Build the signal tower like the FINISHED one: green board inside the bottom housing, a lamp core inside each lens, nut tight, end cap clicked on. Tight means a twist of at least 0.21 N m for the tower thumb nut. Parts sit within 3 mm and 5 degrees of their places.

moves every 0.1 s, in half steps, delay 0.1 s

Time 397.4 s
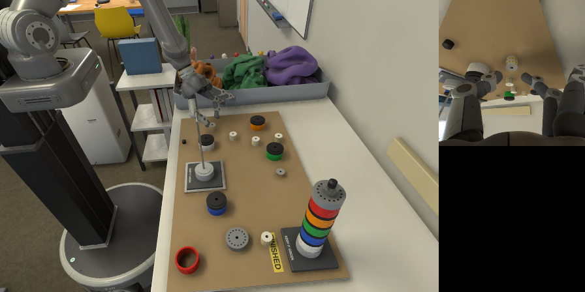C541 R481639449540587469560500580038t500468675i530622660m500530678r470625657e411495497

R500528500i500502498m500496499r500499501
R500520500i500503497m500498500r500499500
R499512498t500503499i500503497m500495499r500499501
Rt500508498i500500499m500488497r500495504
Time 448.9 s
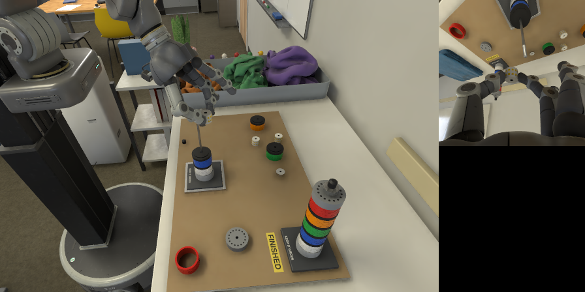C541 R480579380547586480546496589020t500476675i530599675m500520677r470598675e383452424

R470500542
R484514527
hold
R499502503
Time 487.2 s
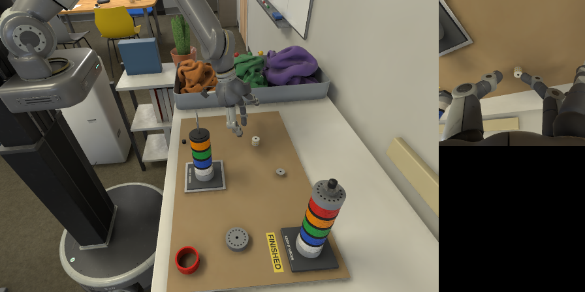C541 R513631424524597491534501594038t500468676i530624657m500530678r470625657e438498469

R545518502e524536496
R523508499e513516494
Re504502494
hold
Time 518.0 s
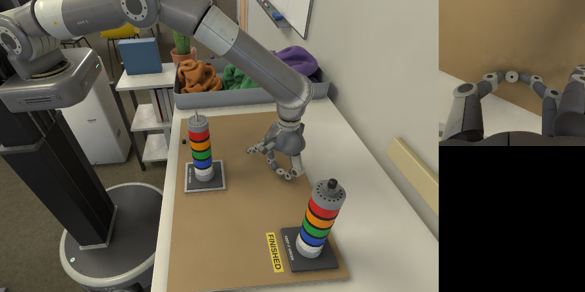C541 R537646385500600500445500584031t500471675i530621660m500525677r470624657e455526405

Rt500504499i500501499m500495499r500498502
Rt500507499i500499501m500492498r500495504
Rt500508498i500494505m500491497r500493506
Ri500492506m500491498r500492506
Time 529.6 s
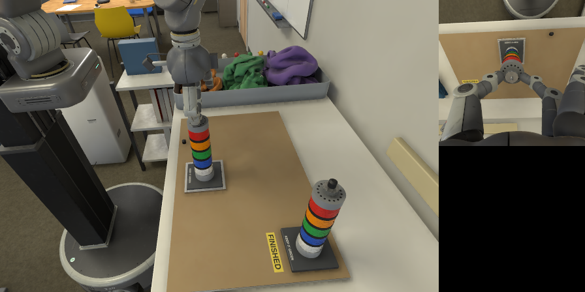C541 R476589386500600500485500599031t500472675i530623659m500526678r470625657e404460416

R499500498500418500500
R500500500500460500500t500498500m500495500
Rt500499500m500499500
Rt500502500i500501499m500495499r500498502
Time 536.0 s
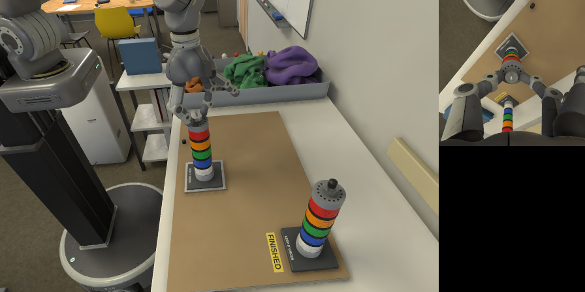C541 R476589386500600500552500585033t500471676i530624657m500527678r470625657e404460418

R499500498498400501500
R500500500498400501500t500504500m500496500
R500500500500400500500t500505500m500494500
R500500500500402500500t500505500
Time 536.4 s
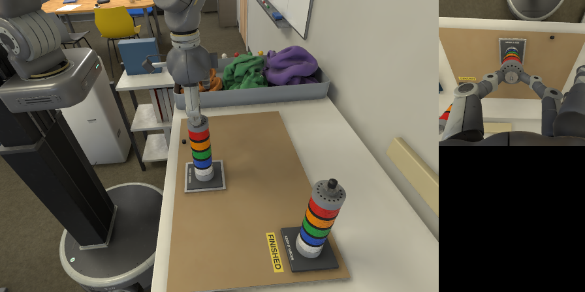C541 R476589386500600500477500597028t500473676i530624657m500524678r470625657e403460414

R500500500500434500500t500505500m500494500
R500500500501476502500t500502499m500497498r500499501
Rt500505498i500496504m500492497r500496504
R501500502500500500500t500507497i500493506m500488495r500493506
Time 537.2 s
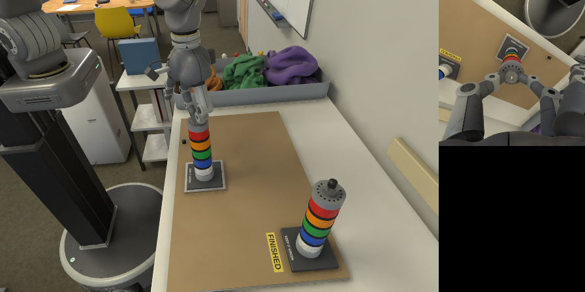C541 R476589386500600500460500592022t500475675i530615665m500521678r470615665e403460413

R500498500500600500500i500492505r500492505
R501498502500604500500i500492505r500492505
R500498500500606500500t500508498i500492505r500492505
R500498500500606500500i500492505r500492505
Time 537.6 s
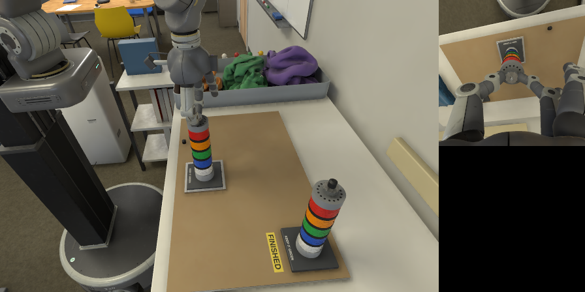C541 R476589386500600500528500596022t500475675i530607670m500521678r470607670e404460417

R500498500500604500500
R500498500500604500500
R500498500500606500500
R500498500500606500500
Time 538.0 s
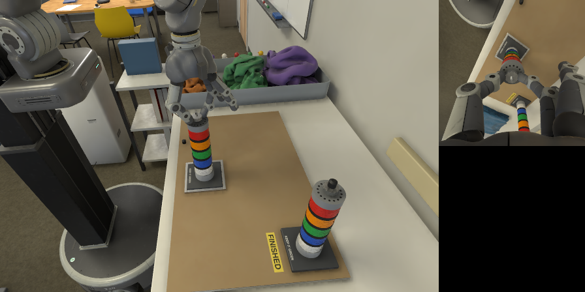C541 R477589386500600500593500537022t500476676i530600675m500521678r470600675e406460422

R500498500500604500500
R500498500500604500500
R498498501500606500500
R498498501500606500500
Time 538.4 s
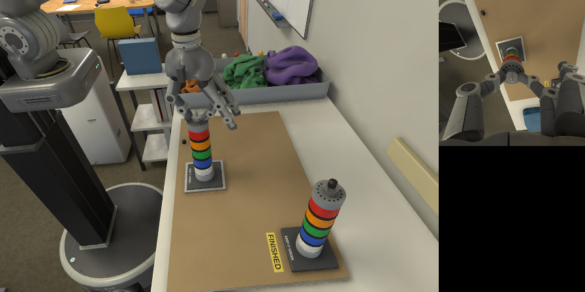C541 R477589386500600500590500457022t500476676i530600675m500521678r470600675e408461426

R498498501500604500500e512506530
R498498501500604500500
R498498501500604500500
R498498501500606500500
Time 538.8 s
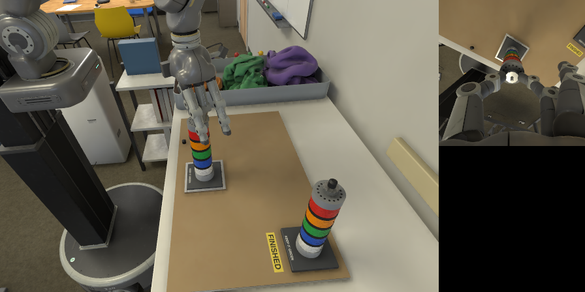C541 R477589386500600500531500405022t500476676i530600675m500522678r470600675e411462432

R498498501500604500500
R499498503500604500500
R498498501500604500500
R499498503500606500500
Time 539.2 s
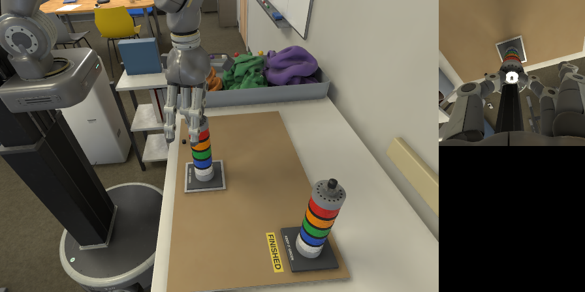C541 R477589386500600500453500412022t500476676i530600675m500522678r470600675e414465439

R499498503500606500500
R499498503500604500500
R501498502500604500500e527530550
R501498502500604500500
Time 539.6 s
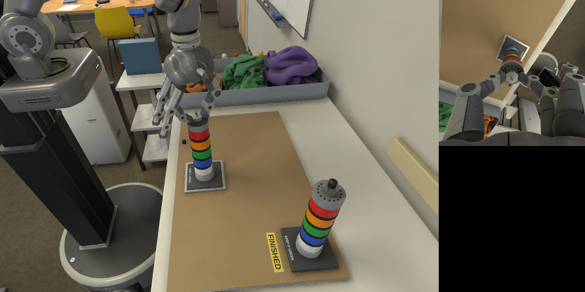C541 R476589386500600500403500475022t500476676i530600675m500522678r470600675e419470449

R499498503500604500500
R499498503500604500500
R501498502500604500500
R501498502500602500500t500506498m500490497
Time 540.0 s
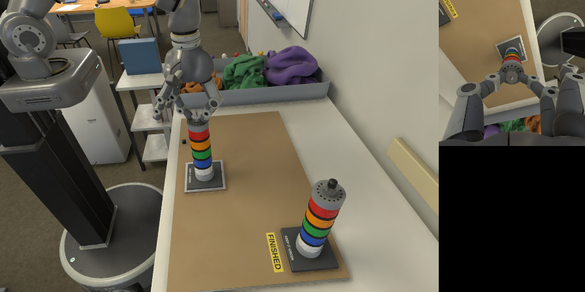C541 R476589386500600500415500553022t500476676i530600675m500521678r470600675e426479461

R501498502500578500500t500503499m500496499
R500498500500542500500t500499500m500501500
R500500500500482500500t500498500m500502500
R500500500500424500500t500497500m500503500
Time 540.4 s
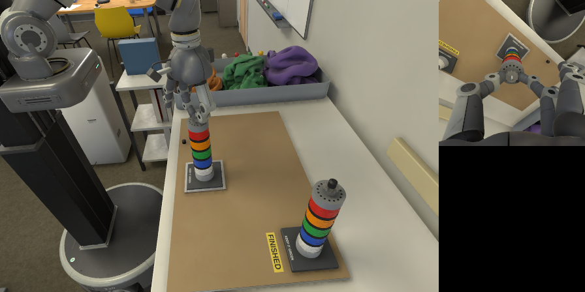C541 R477589386500600499434500575025t500475676i530600675m500523678r470600675e428484465

R498500501500398500500t500496500m500504500
R497500499500392500500i500503498r500503498
R500500500500392500500i500510494r500510494
R500500500500394500500m500502500
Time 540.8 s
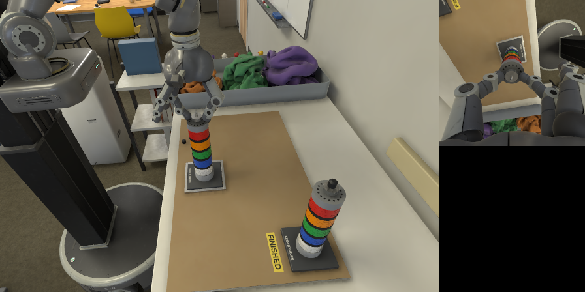C541 R476589386500600500400500503032t500471676i530602673m500526678r470602673e422473454

R499500498500394500500
R499500498500394500500
R500500500500394500500
R500500500500394500500m500501500
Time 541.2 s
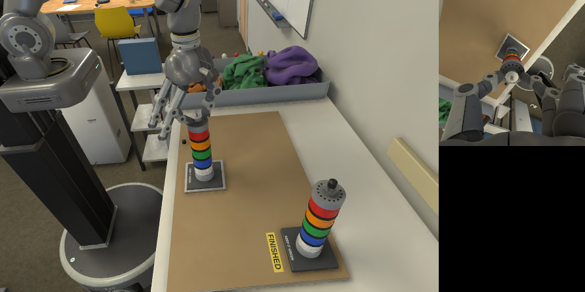C541 R476589386500600500423500436033t500471676i530609669m500527678r470609669e417468446

R500498500500394500500
R500500500500394500500i500502498r500502498
R500500500500394500500i500506496r500506496
R500500500500394500500i500510492r500510492
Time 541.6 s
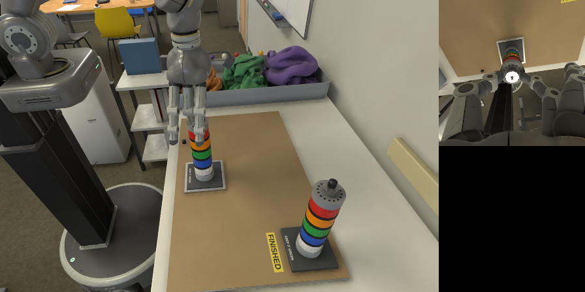C541 R476589386500600500495500400033t500471676i530610668m500527678r470610668e413464437

R500500500500396500500i500510492r500510492
R498500501500396500500i500508493r500508493
R498500501500394500500i500506495r500506495
R500498500500394500500i500504497r500504497
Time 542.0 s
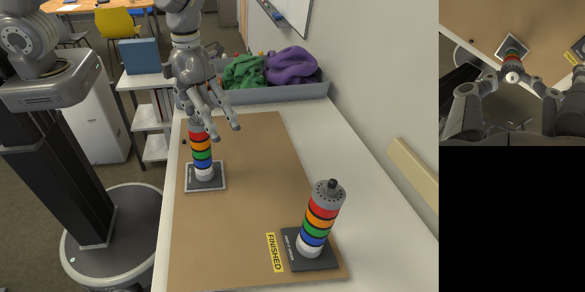C541 R476589386500600500570500428034t500471676i530621660m500527678r470621660e410461430

R500500500500394500500
R499500498500394500500i500501499r500501499
R499500498500396500500
R500500500500398500500
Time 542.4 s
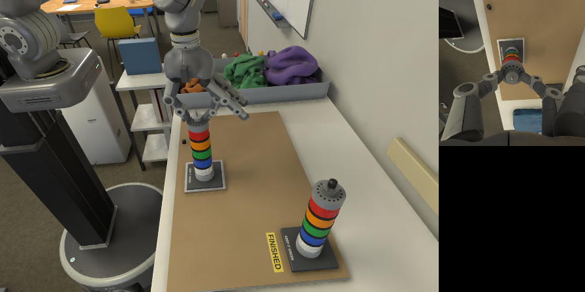C541 R476589386500600500600500503034t500471676i530624658m500527678r470624658e407460424

R500500500500400500500r500501499
R500500500498400501500
R500500500498398501500
R500500500501398502500
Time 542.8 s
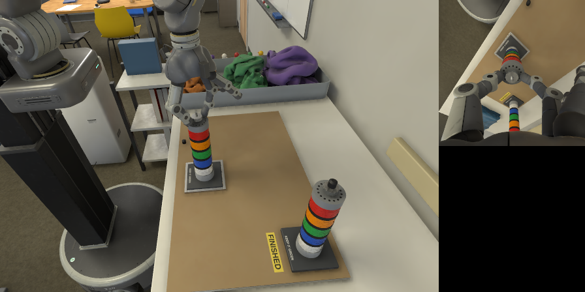C541 R476589386500600500561500580034t500471676i530624657m500527678r470624657e405460419

R500500500501400502500
R500500500500400500500
R500500500500400500500t500506500m500495500
R500500500500398500500
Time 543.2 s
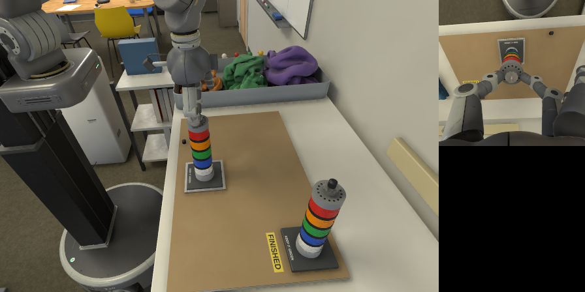C541 R476589386500600500487500599033t500471676i530624657m500527678r470624657e403460414

R502500499500414500500m500495500
R500500500500456500500t500501500m500495500
Rt500502499m500498499
R500500500500500500500t500505498i500498502m500494498r500498502
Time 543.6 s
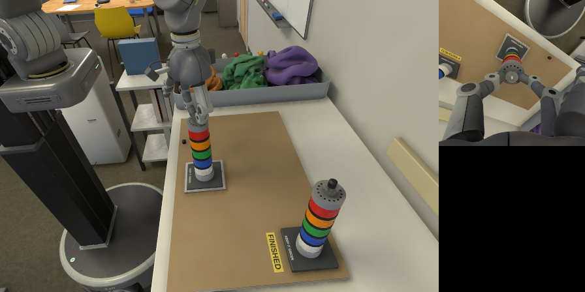C541 R476589386500600500449500586025t500474677i530624657m500523678r470624657e402460412

R500500500t500509497i500493506m500491496r500493506
R500500500500518500500t500510497m500489496
R500500500500558500500i500492506r500492506
R501500502500592500500i500492506r500492506
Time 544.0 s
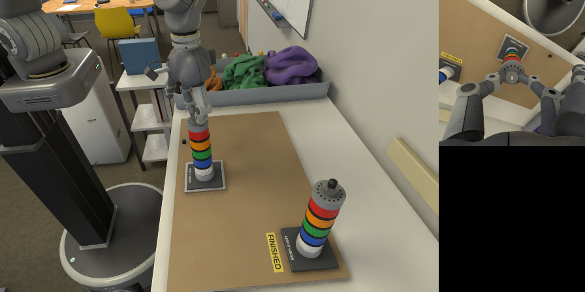C541 R476589386500600500460500592023t500475676i530618662m500522678r470619662e403460413

R501498502500604500500i500492506r500492506e510500524
R500498500500606500500t500508497i500492505r500492505
R500500500500606500500i500492505r500492505
R500498500500604500500i500492505r500492505
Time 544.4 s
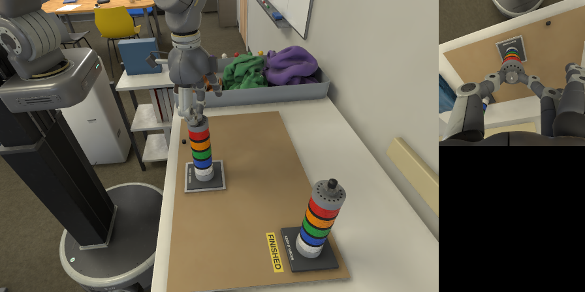C541 R477589386500600500538500593023t500475676i530609669m500522678r470609668e405460417

R500498500500604500500i500492505r500492505
R500498500499606498500i500492505r500492505
R501498502499606498500
R500498500500604500500
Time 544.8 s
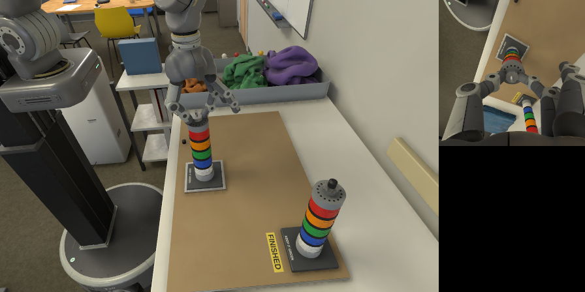C541 R476589386500600500593500536024t500475676i530600674m500522678r470600674e406460421

R500498500502604499500
R500498500502604499500
R498498501500604500500
R501498502500606500500e510504530
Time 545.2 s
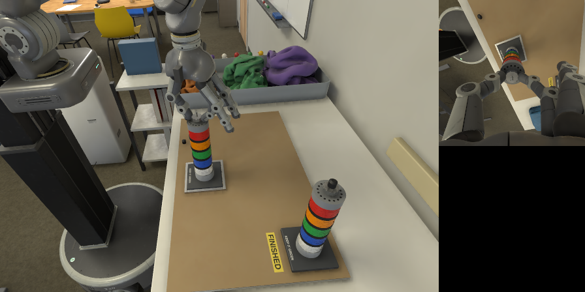C541 R477589386500600501591500458024t500475676i530598675m500522678r470598675e408461425

R501498502500606500500
R498498501500604500500
R498498501500604500500
R500498500500604500500
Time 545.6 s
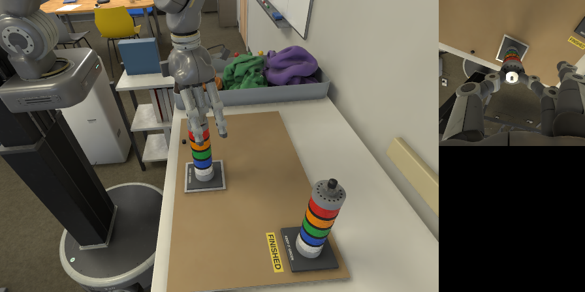C541 R476589386500600500531500405024t500476676i530598675m500522678r470598675e411462431

R501498502500604500500
R499498503500606500500
R498498501500606500500
R500498500500604500500
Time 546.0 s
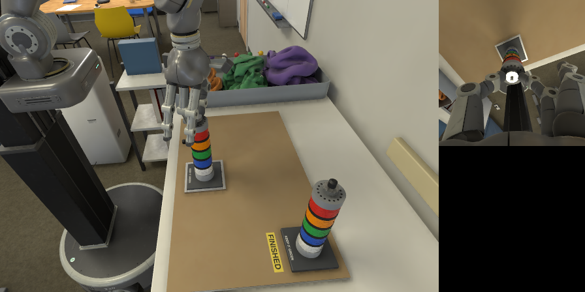C541 R476589386500600500443501418024t500476676i530598675m500522678r470598675e415465440

R501498502500604500500e524522547
R499498503500604500500
R499498503500604500500
R500498500500604500500
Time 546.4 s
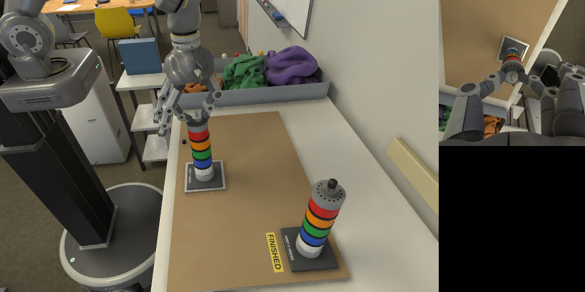C541 R476589386500600500401501484024t500476676i530598675m500522678r470598675e420470450

R500498500500604500500
R501498502500604500500
R501498502500606500500
R500498500500592500500t500505499m500493498
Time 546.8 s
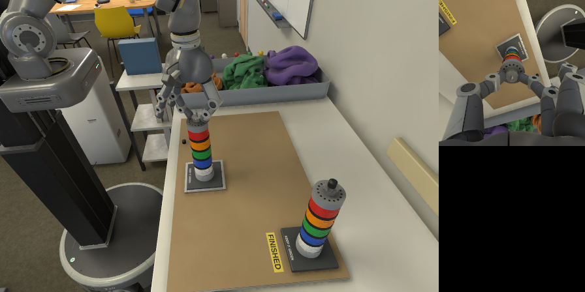C541 R477589386501600500421500562022t500476676i530598675m500521677r470598675e426480462

R498498501500560500500t500501500m500499500
R497498499500530500500t500499500m500502500
R497500499501510502500t500497500m500504501
Rt500497500m500504500
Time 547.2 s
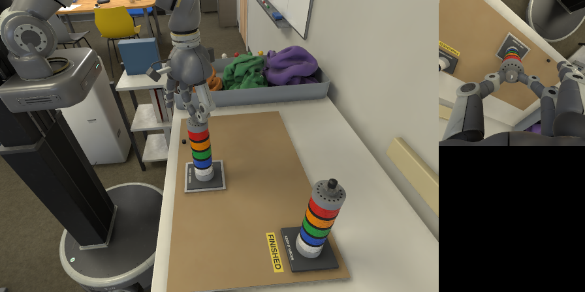C541 R477589386500600500443500582025t500474676i530598675m500523678r470598675e429485466

R500500500500500500500
Rt500498500i500506497m500502500r500506497
Rt500497500i500508495m500503500r500509495
Rt500484504i500504497m500515504r500512493
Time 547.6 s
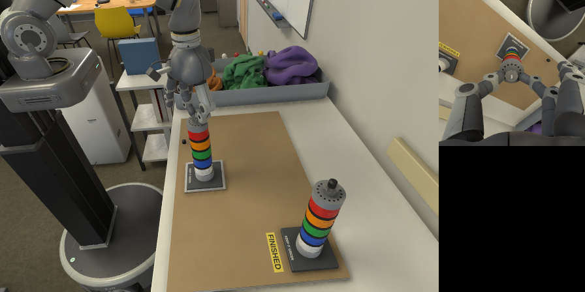C541 R477589386500600500443500582030t500472676i530601674m500526678r470601674e429485466

Rt500462506i500495502m500531505r500513492
Rt500447502i500489505m500552502r500517487
Rt500446496i500488505m500551497r500515488
Rt500464494r500509492
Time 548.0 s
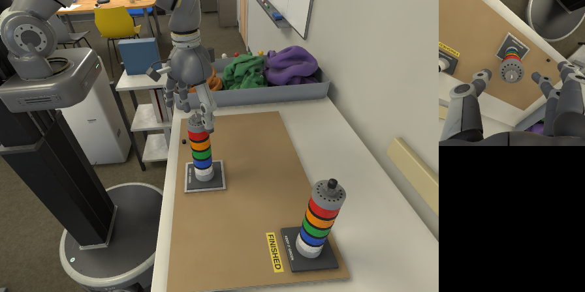C541 R477589386500600500443500582106t500435682i530597675m500564683r470617663e429485466

Rt500482495i500496502m500518496r500505496
Rt500492497
hold
R500500500500484500500t500504499i500492500m500493500
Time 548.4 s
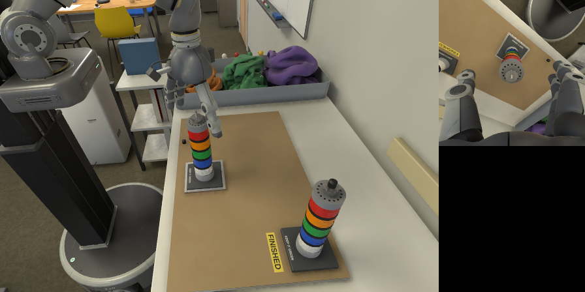C541 R477589386500600500443500582152t500409677i530591678m500591678r470625657e429485466

R500500500500444500500t500511500i500488500m500488500
R497500499500410500500i500489500
R497500499500400500500t500510499i500489499m500490499
R500500500500400500500t500508499i500489499m500490499
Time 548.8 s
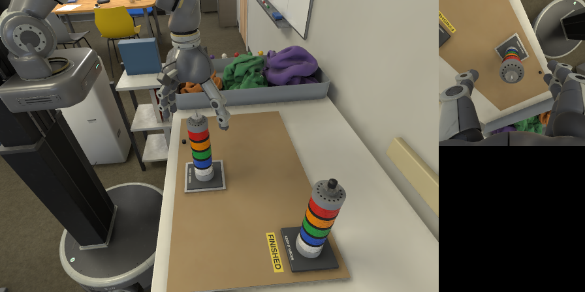C541 R476589386500600500407500537136t500419677i530578678m500578679r470625657e424476458

R502500499500400500500t500507500i500489500m500489500
R500498500500398500500t500506500i500488500m500489500
R500498500500398500500t500507500i500487500m500488500
R500500500500400500500t500507499i500488500m500488500
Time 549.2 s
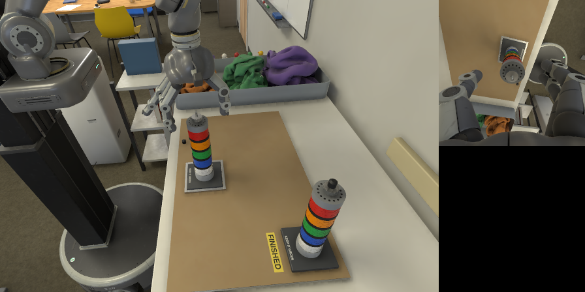C541 R476589386500600500409500459114t500427677i530563678m500564678r470625657e418468447

R500500500500400500500t500508499i500488500m500488500
R500500500500400500500t500509499i500488500m500488500
R500498500500400500500t500509500i500488500m500488500
R500498500500400500500t500510500i500488500m500488500
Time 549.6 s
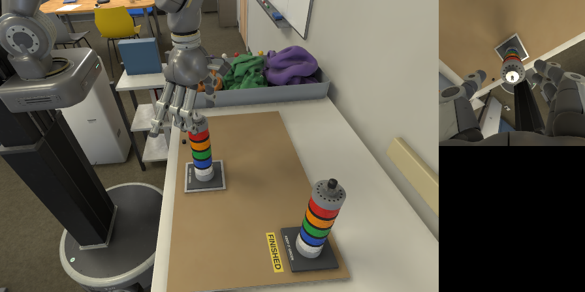C541 R476589386500600500455500411094t500435676i530551678m500552678r470625657e415465440

R498500501500400500500t500511500i500488500m500488500
R497500499500400500500t500511500i500488500m500488500
R499500498500400500500t500510500i500495500m500489500
R500500500500398500500t500512500i500495500m500495500
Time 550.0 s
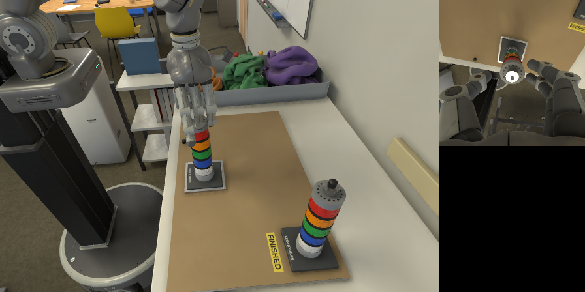C541 R476589386500600500541500409066t500447676i530536678m500537678r470625657e410462431

R500500500500398500500t500512500i500496500m500496500
R500500500500400500500t500512500
R500500500500400500500t500512500
R500500500500400500500t500504499i500496499m500495499r500499501
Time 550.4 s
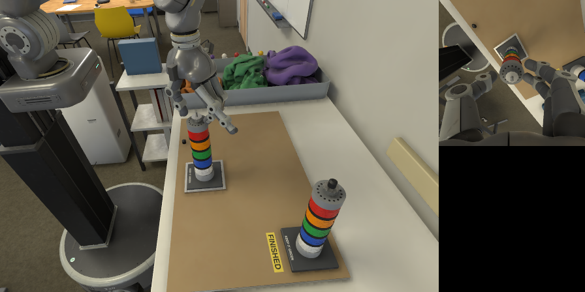C541 R476589386500600500590500455052t500458676i530533678m500533678r470625657e408461427

R500500500500400500500t500501500i500500501m500499500r500500499
R500500500500400500500t500503499i500498499m500497499r500499500
R500500500500398500500t500512498i500493499m500493499r500497502
R500500500500398500500t500501500i500501500m500501500r500503497
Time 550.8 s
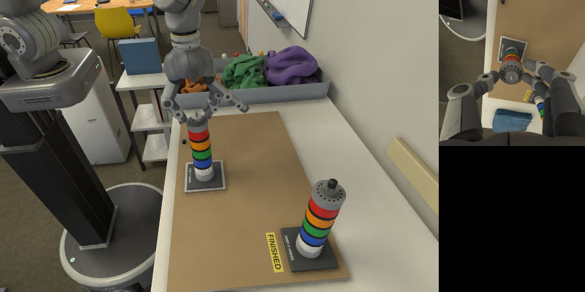C541 R476589386500600500591500541042t500464675i530530677m500530677r470619662e406460421

R500500500500400500500t500501501r500503497
R499500498498400501500m500505501r500503497
R500500500498398501500r500503497
R500500500501398502500r500503497
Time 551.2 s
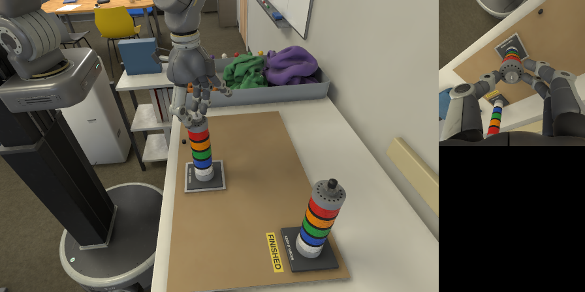C541 R476589386500600500535500594044t500465676i530532678m500532678r470617664e404460417

R500500500501400502500
R504498501500416500500t500507500i500493500m500493500r500508493
R512496504500456500500t500512500i500488500m500488500
R517496507500488500500t500512500i500488500m500488500
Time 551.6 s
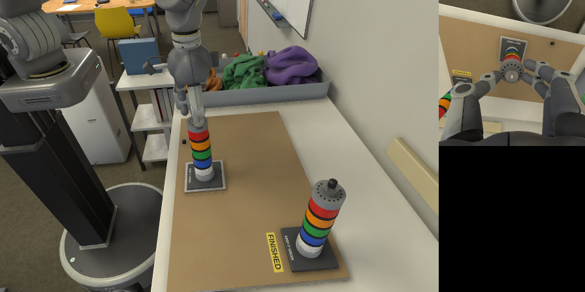C541 R477589386500600500479500598039t500467676i530530678m500530678r470618663e403460414

R512498504t500509500i500493500m500493500
Rt500506498i500496499m500495499r500503497
Rt500514495i500490496m500489496r500499500
Rt500516494i500488496m500488496r500496504
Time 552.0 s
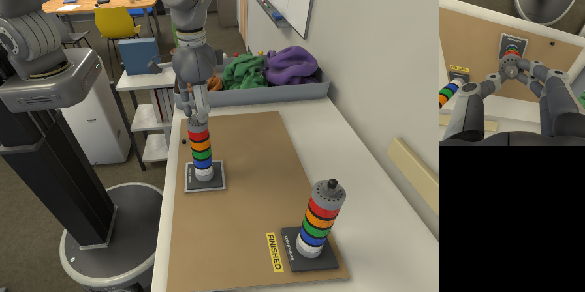C541 R479588387500600500477500597017t500479675i530519677m500518677r470619662e405460414

Rt500520492i500485495m500485495r500494505
R499500503t500520491i500489496m500484494r500494504
Ri500492497m500482493r500494504
Rt500519492i500494498m500481493r500495504
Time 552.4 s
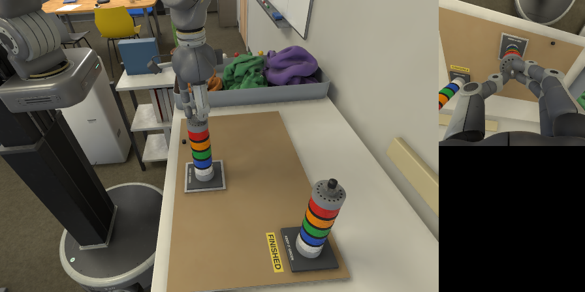C541 R479588386500600500477500597009t500485673i530508674m500517677r470611668e404460414

Rt500513496i500497500m500483494r500494504
Rt500507498m500489497r500496503
R499508503500506500500t500505499i500499500m500492498r500499500
R500508500500522500500t500502500i500502501m500495499r500503498
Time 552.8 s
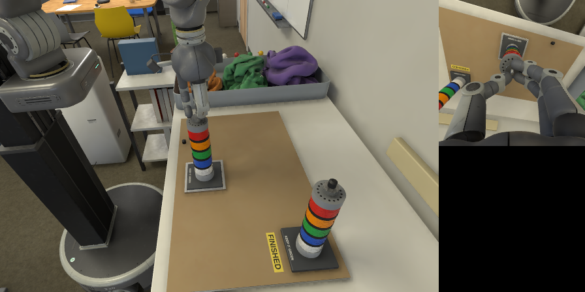C541 R479587386501600499479501598003t500488672i530507675m500515677r470607671e404460414

R499510498503534501500t500499501i500505502m500498500r500506496
R499510498503538501500t500498501r500504497
R499510496501540502500i500505502r500505496
R499510496501540502500t500499501i500502501r500506495
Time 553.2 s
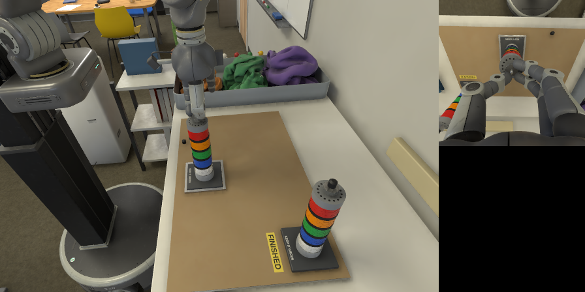C541 R480587386500600500502500600004t500488673i530511676m500515677r470611668e405460415

R499510496500540500500r500504497
R497510497502540499500
R497510497502538499500e508502510
R497510497501538502500
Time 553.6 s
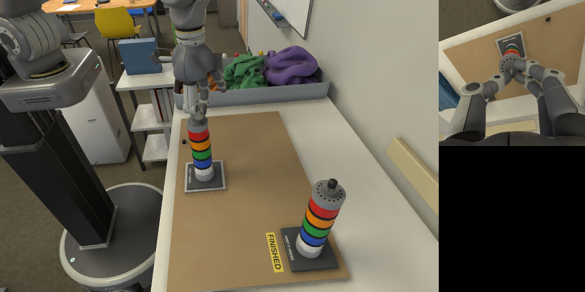C541 R479587385501600500531500595004t500488673i530512677m500515677r470616664e405460416

R497510499501540502500
R497510497500540500500
R495510497500540500500i500499499m500496499
R495510497502540499500
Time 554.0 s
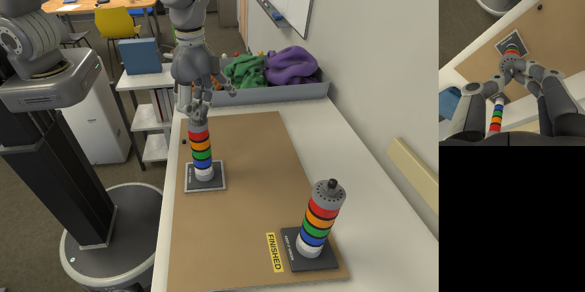C541 R479587384500600499561500579004t500488673i530512677m500515677r470616664e406460419

R496510499502538499500
R496510499501538502500
R496510499501540502500
R496510499500540500500
